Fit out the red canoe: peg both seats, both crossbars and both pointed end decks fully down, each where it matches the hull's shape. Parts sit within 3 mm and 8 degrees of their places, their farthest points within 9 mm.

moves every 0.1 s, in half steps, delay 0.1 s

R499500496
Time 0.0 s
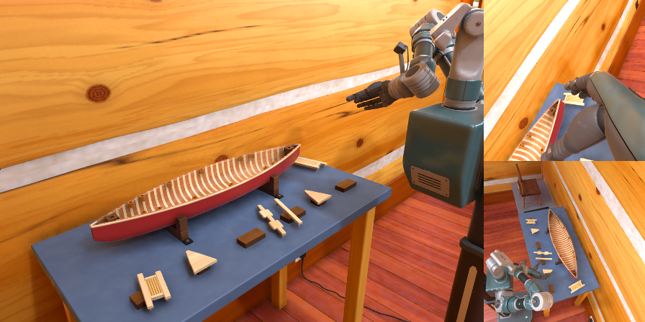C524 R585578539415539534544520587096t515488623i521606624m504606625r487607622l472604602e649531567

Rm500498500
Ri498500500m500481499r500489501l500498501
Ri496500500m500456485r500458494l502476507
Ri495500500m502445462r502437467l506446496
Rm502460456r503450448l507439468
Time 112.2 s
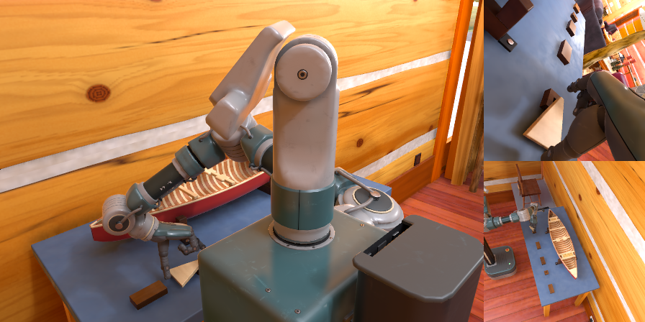C524 R460656443530594486577484562066t515492624i515604624m506544574r490540566l479539560e496572444

R500516497t500505500i500495501
Rt500504500i500497500
Rt500502500i500501500
Rt500509501i500495501m500500498r500500498l500500498
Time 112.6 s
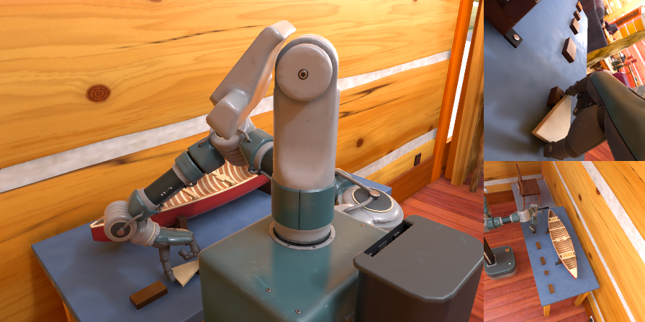C524 R461659444530594486577485562057t515498624i515598626m506544574r490540566l479539560e495573444

Rt501516502i501489502m500500497r500500497l501500497
Rt501516501i501486502r500500497
Rt501516500i500485502m501500497r500500497l501501497
Rt501516500m501500497r500500497
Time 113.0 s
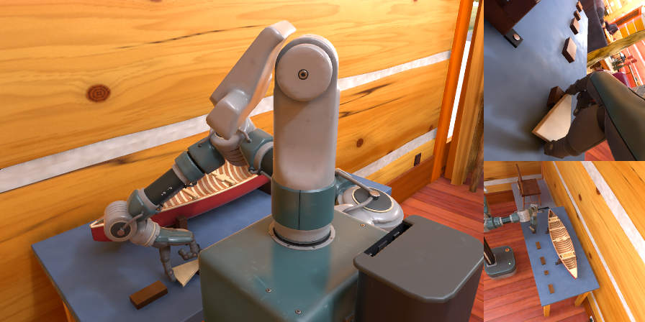C524 R460659443530594486577485562054t515501625i515597626m506544570r490540562l479540556e495573444

Rm500500497r500500497l500500498
Rm500500497r500500497l500500498
R500496497
R500480497m500500497r500501497l500501498
R500464497501504502500
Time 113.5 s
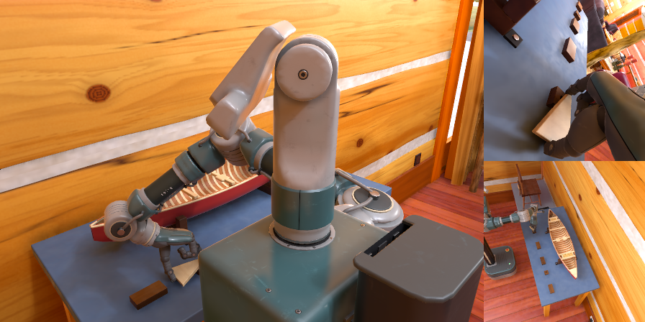C524 R461658444530594486577485562054t515501625i515597626m506544566r490540558l479540553e496572444

R499462498503518505500m500500497l500501498
R497468500503530508500
R495470503504536509500t500516500m500501498r499501499l500501499
R495470503504538509500
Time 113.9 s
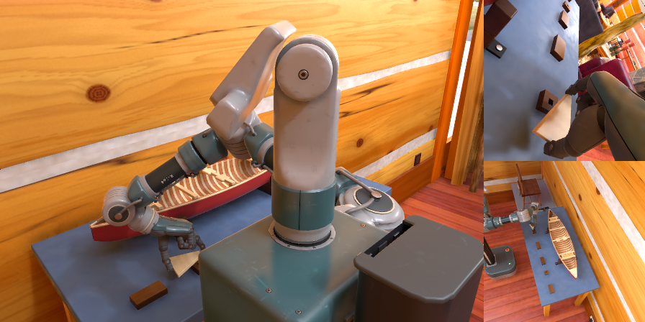C524 R460651444522596484588487546055t515501625i515597626m506544563r490541557l478541551e499569446

R493472505504538512500
R492474506502538513500t500516501r500502499e517488507
R492474506501536512500
R491474504501536512500
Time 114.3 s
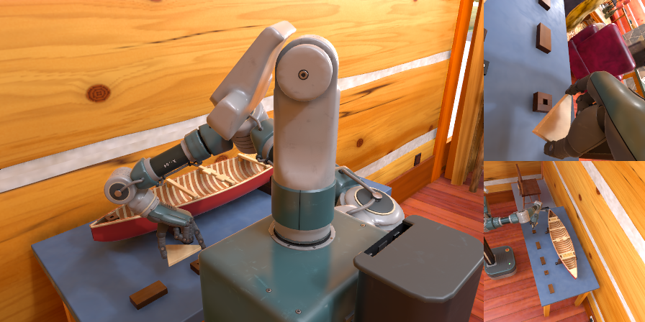C524 R458645446509598481598495520055t515501625i515597626m506545563r490543556l478542551e503566447

R489476505501536512500
R487476506501536512500
R489478508499536513500
R489478508499536513500
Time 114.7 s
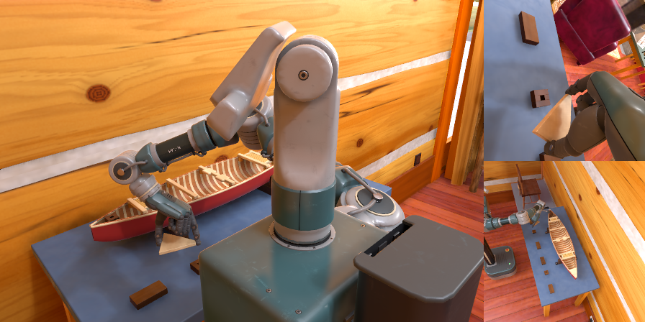C524 R454640447496598481600503494055t515501625i515597626m506545563r490543556l478542551e507565450

R487478509499538513500
R484478509499538513500
R484480509496536512500
R484480509496536512500
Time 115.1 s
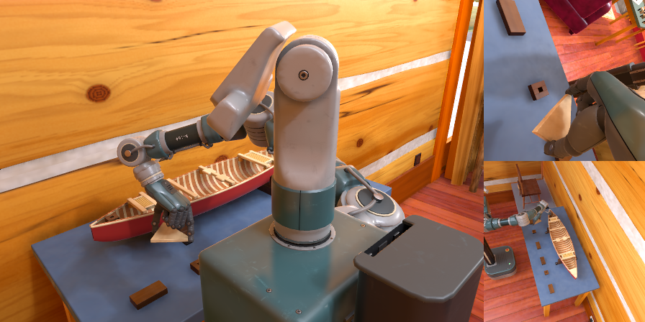C524 R451636450482597483594512467055t515501625i515597626m506545563r490543556l478542551e512565452

R484482509496536512500
R484482509496536512500
R484482509495536511500e516498506
R481484508495538511500
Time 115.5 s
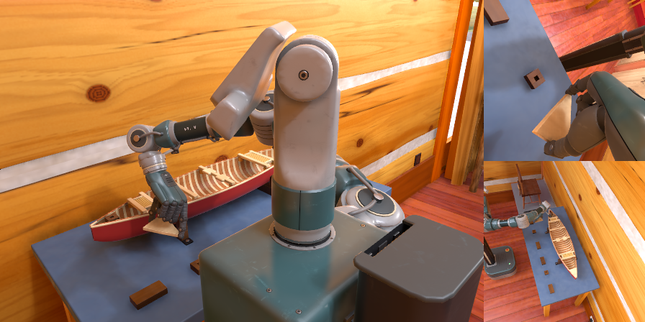C524 R447632453470594486580517443055t515501625i515597626m506545563r490543556l478542551e516565453

R480484509494538509500
R481484511492536510500
R480486509492536510500
R481486508493538507500
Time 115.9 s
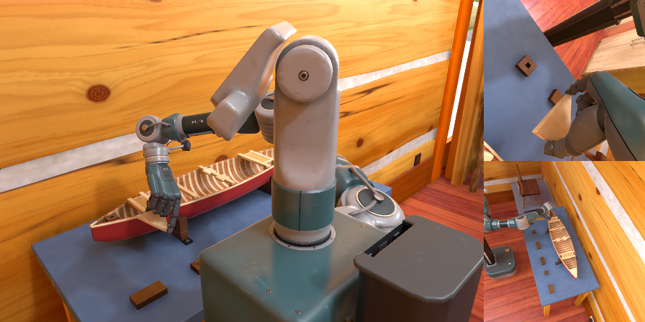C524 R442629456460591491560519423055t515501625i515597626m506545563r490543556l478542551e520565455

R480486509493538507500
R480486509493536507500
R478488510492536506500
R478488510491538504500
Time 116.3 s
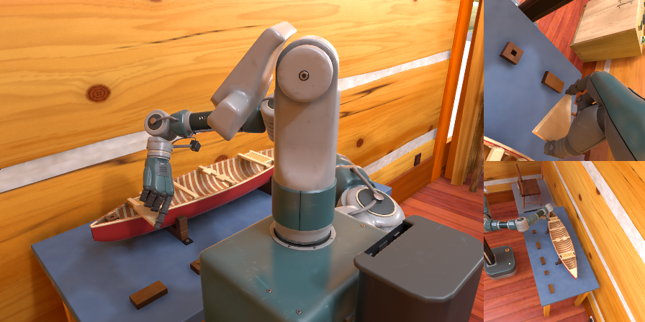C524 R437626458455589498536516408055t515501625i515597626m506545563r490543556l478542551e523566456

R478488510492538503500
R478488510492538503500e506496501
R477488509492538503500
R476490512492538503500
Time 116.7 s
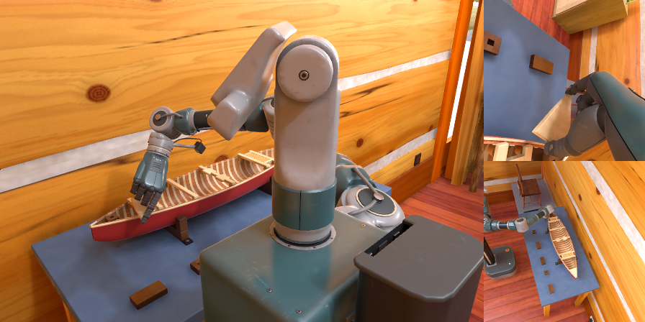C524 R432624462454589505509510401055t515501625i515597626m506545563r490543556l478542551e525565456

R476492512493536500500
R476492512492536499500
R474492508492538499500
R475492510492538499500
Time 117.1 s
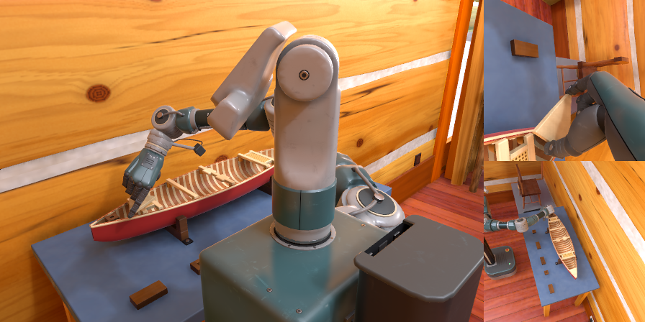C524 R427623465457590512482504402055t515501625i515597626m506545563r490543556l478542551e525565456

R475492510493538497500
R474494511492538496500
R474494511494538495500
R474496511494538495500
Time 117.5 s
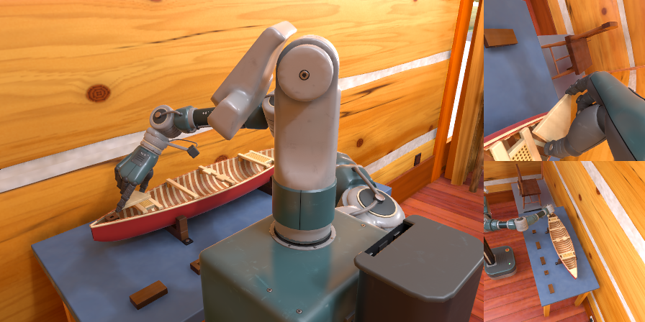C524 R422622468464592517455500411055t515501625i515597626m506545563r490543556l478542551e523563455

R474498511495536493500
R474500511495536493500
R472500512495538493500t499516500i501486502
R472504512495536493500
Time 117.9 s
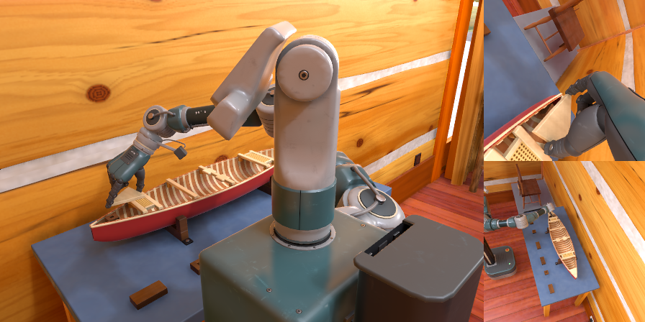C524 R417622472475594522433499426055t515501625i515597626m506545563r490543556l478542551e518560453

R467516518498522494500
R462526522500508497500
R473522514500502500500
hold
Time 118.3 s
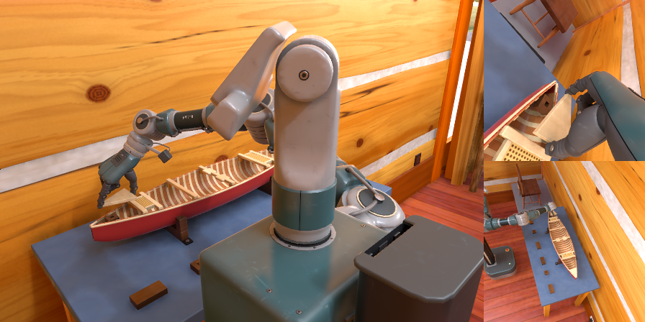C524 R410626476480595523425500433055t513501625i515597626m506545563r490543556l478542551e510565451

Rt502516501
hold
hold
hold
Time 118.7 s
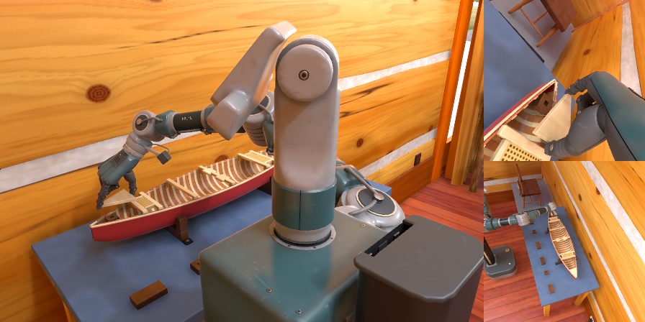C524 R410626476479595523425500433055t514501625i515597626m506545563r490543556l478542551e510564451

R486506473500502500500
R476512451501502502500
R476520448501502502500e483494490
R484522467501502502500
